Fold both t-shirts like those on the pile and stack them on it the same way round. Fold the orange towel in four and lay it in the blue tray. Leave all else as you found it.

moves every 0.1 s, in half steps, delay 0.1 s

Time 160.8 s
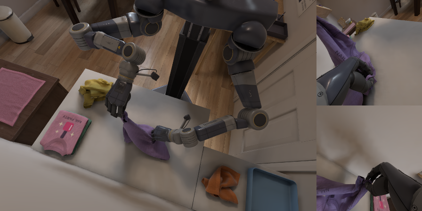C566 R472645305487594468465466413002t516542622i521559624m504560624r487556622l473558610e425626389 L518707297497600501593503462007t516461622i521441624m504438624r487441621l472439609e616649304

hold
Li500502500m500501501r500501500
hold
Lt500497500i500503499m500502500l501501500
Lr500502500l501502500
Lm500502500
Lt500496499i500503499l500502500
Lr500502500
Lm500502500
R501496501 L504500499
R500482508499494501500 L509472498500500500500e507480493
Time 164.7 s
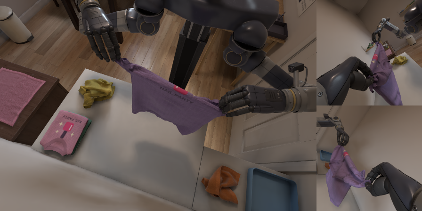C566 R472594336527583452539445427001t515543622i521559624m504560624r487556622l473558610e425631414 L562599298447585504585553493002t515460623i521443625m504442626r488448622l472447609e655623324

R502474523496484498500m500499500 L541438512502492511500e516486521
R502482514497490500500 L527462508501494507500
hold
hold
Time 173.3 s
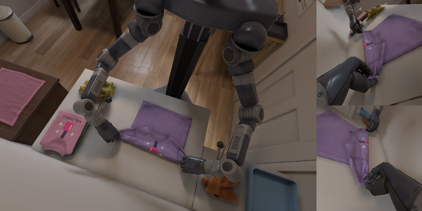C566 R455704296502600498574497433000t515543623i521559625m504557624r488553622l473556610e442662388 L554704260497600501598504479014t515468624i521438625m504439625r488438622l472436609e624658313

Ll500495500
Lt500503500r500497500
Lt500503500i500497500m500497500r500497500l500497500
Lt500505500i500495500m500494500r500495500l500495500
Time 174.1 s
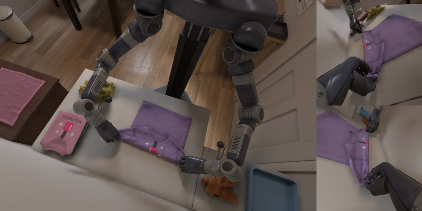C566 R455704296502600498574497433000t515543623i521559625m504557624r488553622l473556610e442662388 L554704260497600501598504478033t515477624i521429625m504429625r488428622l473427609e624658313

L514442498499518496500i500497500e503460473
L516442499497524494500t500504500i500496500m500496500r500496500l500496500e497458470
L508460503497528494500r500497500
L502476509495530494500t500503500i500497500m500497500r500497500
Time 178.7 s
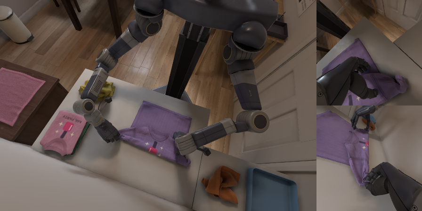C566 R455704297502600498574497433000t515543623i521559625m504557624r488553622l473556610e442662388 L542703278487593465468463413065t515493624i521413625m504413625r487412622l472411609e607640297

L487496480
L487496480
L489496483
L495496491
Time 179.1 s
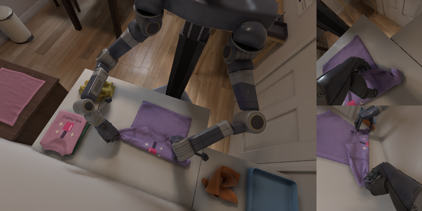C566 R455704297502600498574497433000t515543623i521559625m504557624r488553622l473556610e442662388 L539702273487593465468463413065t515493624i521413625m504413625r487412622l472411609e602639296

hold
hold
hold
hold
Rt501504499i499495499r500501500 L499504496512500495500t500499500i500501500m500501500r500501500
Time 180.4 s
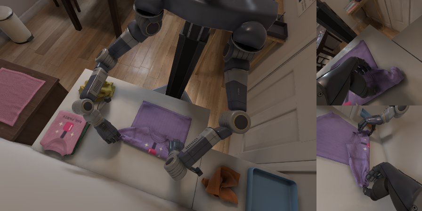C566 R454700297502600499578498438032t515523624i521570625m504570625r487570622l472572609e440658386 L538705273496599490465490407050t515486624i521421625m504420625r487421622l473421609e589639296

R494452508501468504500t500497500i500503500m500503500r500503500l500504500 L504500510t500492500i500505500m500508500r500505500l500505500
R500470508503468506500t500495500i500505500m500505500r500505500l500505500 L507500510499500501500t500490500i500505500m500505500r500505500l500506500
R504484507501468507500t500497500 L507500510497500503500t500493500i500508500m500508500r500505500l500506500
R511490509501468507500t500497500i500503500m500503500r500503500l500503500 L505500512496500501500i500505500m500505500r500505500l500505500e511496498
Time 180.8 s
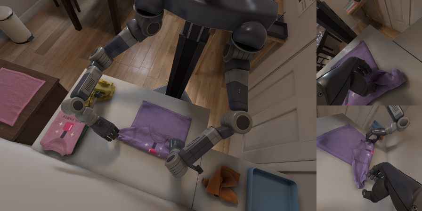C566 R452691299498600500591501459042t515518624i521576625m504576625r487576622l472578610e438652380 L539705275496599489465488407034t515477624i521428625m504428625r487428622l472427609e592640296

R515492511501468507500t500497500i500502500m500502500r500503500l500503500 L505500512496500501500t500493500i500508500m500508500r500509500l500505500
R519494512500468508500m500502500l500502500e496482484 L505498512496500501500t500491500i500505500m500505500r500505500l500505500
R521494514498468507500t500498500i500502500m500502500r500502500l500502500 L505500512496500501500i500505500m500505500r500505500l500505500
R521494514498468507500 L505500509496500501500i500505500m500505500r500505500l500505500
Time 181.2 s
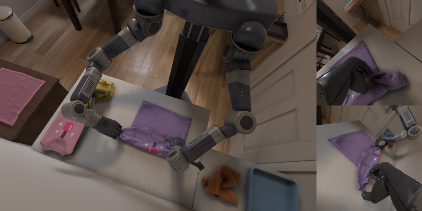C566 R455690301493600498598507482048t515515624i521578625m504579625r487579622l472581610e437649377 L540705277495599486465485407018t515469625i521436625m504436625r487436622l472433609e595640296

R525496515500468508500t500498500i500502500m500502500r500502500 L505500509497500503500t500496500i500505500m500505500r500505500l500505500
R528496515500468508500m500501500 Lt500495500i500506500m500505500r500506500l500505500
R528496515500470508500t500498500i500502500m500501500l500501500 L503500503499500501500t500495500i500506500m500505500r500506500l500505500
R529496514500470508500m500501500 Lt500495500i500506500m500505500r500506500l500505500
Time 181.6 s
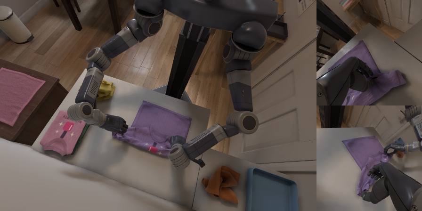C566 R460689304488599495599513507052t515513624i521580625m504580625r487581622l472583610e438648375 L540705278494599484466483408007t515465625i521443626m504442625r487442622l472440609e597640296

R529496514501468507500t500498500i500502500m500502500r500502500l500502500 Lt500494500i500506500m500506500r500506500l500505500
R529496514500468506500 Lt500494500i500506499m500506500r500506500l500505500
R529496514498468507500t500498500m500502500r500502500l500502500e502488485 Lt500493499i500507498m500506499r500506500l500505500
R531498513500468508500i500501500 Lt500492499m500506499l500505500
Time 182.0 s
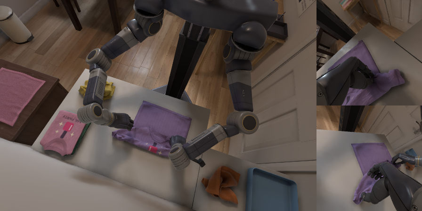C566 R466689306484598491594518530056t515512624i521582625m504582625r487583622l472585610e439646372 L540705278494598484466482408000t515461626i522448626m504448626r487450622l472446609e597640297

R529498511500468508500t500498500i500502500r500501500l500501500 Lt500492497i499505498m500502498
R528498510500470508500m500501500 Lt501487495i498508497m501503498
R527498508500470508500m500502500r500502500l500501500e502480482 Lt501483494i498510497m501505498
R522500507498468507500e499476482 Lm501505498
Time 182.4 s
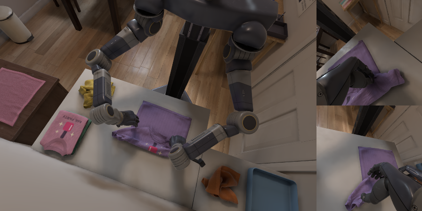C566 R472688308480597486583524551059t515510624i521584625m504584625r487584622l472586609e439643369 L540705278493598484466482408000t515461625i521449626m504449626r487453622l472450609e597640297

R522500504497468506500t500498500i500501500r500502500l500501500e501478483
R525504504496468504500m500501500l500501500e505488485
R527508503494468505500i500502500m500501500r500501500l500501500e508492485
R527514503494470505500m500501500
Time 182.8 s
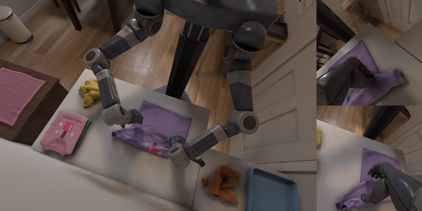C566 R477689309480596479566529569062t515508624i521585625m504585625r487586622l472588609e440640366 L540705278493598484466482408000t515461626i521450626m504449626r487453622l472451609e597640297

R525518501493470504500t500499500i500502500m500502500r500501500l500501500
R523524501493468504500
R518530502494468505500t500498500r500501500
R510542502496476504500
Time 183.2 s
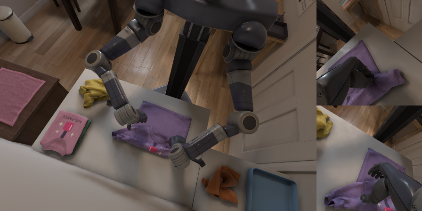C566 R482694308483594469547535581064t514507624i521587625m504587625r487587622l472589609e442641364 L540705278493598484466482408000t515461626i521450626m504449626r487453622l472451609e597640297

R503548500497484503500
R499536496 L500498503
R495518488
R492506483
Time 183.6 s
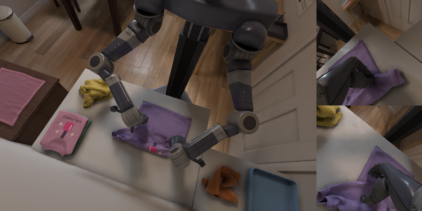C566 R483702307484593466538537585066t514506624i521587625m504587625r487587622l472589609e444644363 L540705278493598484466482408000t515461626i521450626m504449626r487453622l472451609e597640297

R491500478
R491498476e508486482
R491496476
R491496476
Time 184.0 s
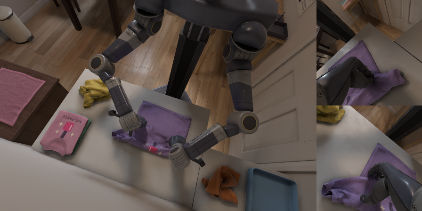C566 R480703302484593466538537585066t514506624i521587625m504587625r487587622l472589609e446642360 L540705278493598484466482408000t515461626i521450626m504449626r487453622l472451609e597640297

R493496477
R493496477
R494496481
R498496489
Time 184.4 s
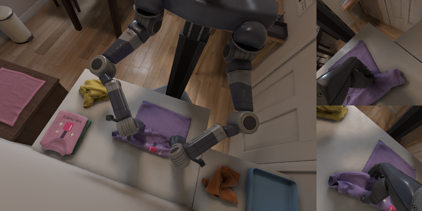C566 R479702296484593466538537585066t514506624i521587625m504587625r487587622l472589609e448641357 L540705278493598484466482408000t515461626i521450626m504449626r487453622l472451609e597640297

hold
hold
hold
R497502503503500497500t501502500i500498500r500494500l500494500
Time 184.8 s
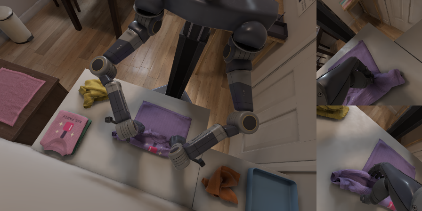C566 R479702295484593466538537584066t514506624i521587625m504587625r487587622l472589609e448640356 L540705278493598484466482408000t515461626i521450626m504449626r487453622l472451609e597640297

R496506501507500496500t501507500i500496500m500498500
R500506503510500496500t500505500i500494500m500495500 L501500501
R503504506512500495500t500505500i500494500m500491500r500495500l500497500
R503504506513500494500t500504500i500494500m500494500r500495500l500495500
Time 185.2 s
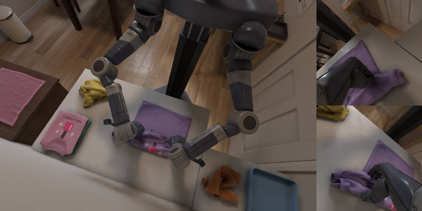C566 R478703296488595473539530587055t515512624i521581625m504582625r487581622l472583609e450640354 L540705278493598484466482408000t515461626i521450626m504449626r487453622l472451609e597640297

R503506506515500492500t500508500i500495500m500493500r500495500
R503504506515500492500t500509500i500495500m500495500r500494500l500496500
R503502506513500494500i500492500m500492500r500494500l500496500
R502502509510500496500i500496500m500495500r500494500l500495500
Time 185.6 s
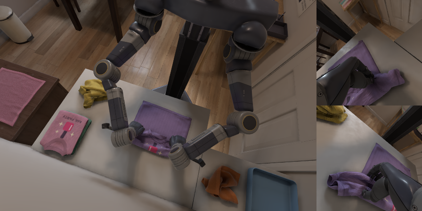C566 R479705297493598483541518589038t515521624i521574625m504574625r487573622l473577609e454641351 L540705278493598484466482408000t515461626i521450626m504449626r487453622l472451609e597640297

R504502510509500498500t500507500i500493500m500492500r500494500l500492500
R504502510t500509500i500496500m500495500r500494500l500495500
R504500510t500507500i500493500m500495500r500494500l500495500
R504500510499500501500t500504500m500495500r500494500l500495500
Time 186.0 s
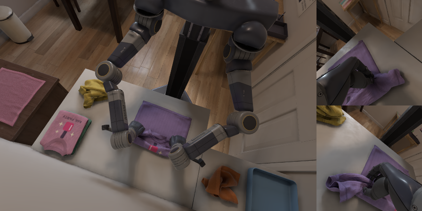C566 R480705299494599487541514590022t515529624i521567625m504566625r487566622l473569609e455641351 L540705278493598484466482408000t515461626i521450626m504449626r487453622l472451609e597640297

R502500509496500501500t500504500i500496500m500495500r500494500l500495500
R502500509496500501500t500504500i500496500m500495500r500494499l500495500
R502500509496500501500t500505500i500496500m500495500l500495500
Rt500504500i500495500m500496500l500496500
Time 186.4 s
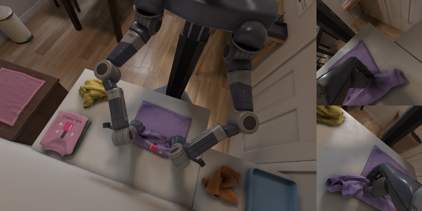C566 R480705300493599484541517590012t515533625i521561625m504560625r487559621l472563609e453642353 L540705278493598484466482408000t515461626i521450626m504449626r487453622l472451609e597640297

R503498503t500503499i500499500m500499500r500496500l500494500
Rt500507498i499497499m500498499r500495500l500494500
Rt501511496i499495498m500497498
R500500503t501510497
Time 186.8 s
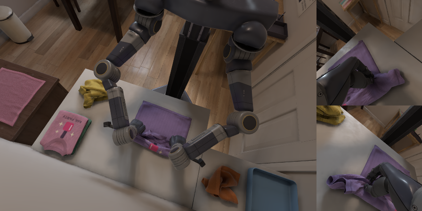C566 R480705300493598484541517590002t516540623i521557624m504557625r487554621l472556609e453642353 L540705278493598484466482408000t515461626i521450626m504449626r487453622l472451609e597640297

Ri500496499
Rm500498500
hold
hold
Rt501507498i500496499m500497499r500499500l500499500
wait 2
Rt500508497i500495498r500498500
R500490503499500501500e496490498 L501490501497500500500
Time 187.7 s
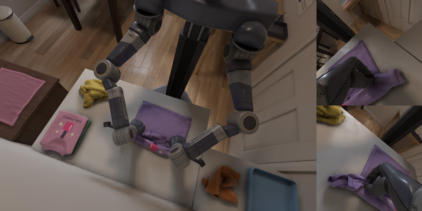C566 R480705300493599484541517590001t516540623i521557625m504556625r487553622l473554609e452642354 L540705278493598484466482408000t515461626i521450626m504449626r487453622l472451609e597640297

R499476501496500504500 L500476500493500501500
R497466500491500505500 L499466499491500502500
R497464500490500504500 L497464497491500505500
R494466497490500504500 L497464494490500504500
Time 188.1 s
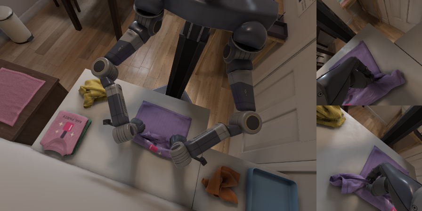C566 R480699300490597479540523589001t516540623i521557625m504556625r487552622l473554609e449640355 L540699277491597478466476409000t515461626i521450626m504449626r487453622l472451609e600638296

R495466494490500504500 L496466490490498504500
R495468491490502507500 L495470488490498504500
R494470487490502507500 L492470485490498504500
R492472483490502504500 L492472483490498504500
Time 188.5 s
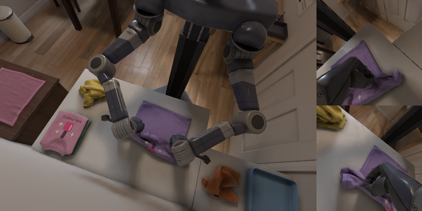C566 R478693297486595472540531586001t516540623i521557625m504556625r487552622l473554609e447637355 L539692274489595471468469411000t515461626i521450626m504449626r487453622l472451609e601635295

R491474481490502504500 L491476481490498504500
R490478480488502505500e497482494 L490478477488496505500
R490478477488502505500e500478492 L488480475490496504500e492480494
R492484483493502504500 L492484483491498502500
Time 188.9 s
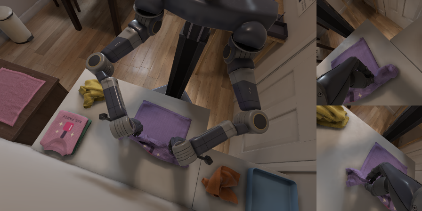C566 R476687292483592464540540583001t516540623i521556625m504556625r487552622l473554609e446633355 L536688268488592463471461413000t515461626i521450626m504449626r487453622l472451609e600631294

L496492493
R500498500
hold
hold
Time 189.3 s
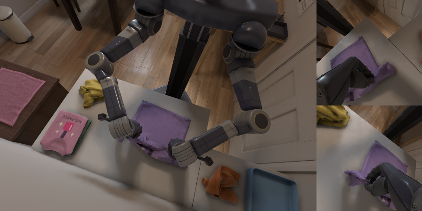C566 R475687291482591463540541582001t516540623i521556625m504556625r487552622l473554609e447632354 L536687267487591461471459413000t515461626i521450626m504449626r487453622l472451609e600630294

hold
hold
hold
L501500504
hold
hold
L501498501
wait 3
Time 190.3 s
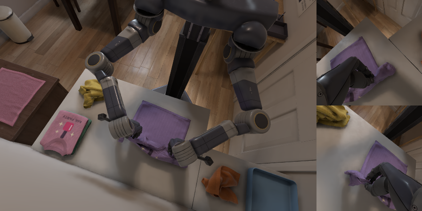C566 R475687291482591464540541582001t516540623i521556625m504556625r487552622l473554609e447632354 L536687267487591461471459413000t515461626i521450626m504449626r487453622l472451609e600631294

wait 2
R502472509504512496500 L504472510507488499500
R505446514510526491500 L506446516514476498500
R506436519513530488500e493464495 L509436519517472498500e499476496
R508436520513528488500e487446498 L510436523517472498500e509458495
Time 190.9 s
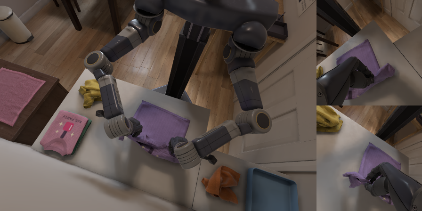C566 R476678293483594472554533577001t515540623i521556625m504556625r487552622l473554609e446628354 L537678270493594468484467407000t515461626i521450626m504449626r487453622l472451609e600628293

R507434523513528491500e486442502 L512434525516470499500e513444494
R509432527513528491500e485446508 L513432526516470499500e519440497
R510430529512528489500e485452511 L513432529518472499500e520438498
R510430529513530488500e485454513 L513430529518472499500e518440502
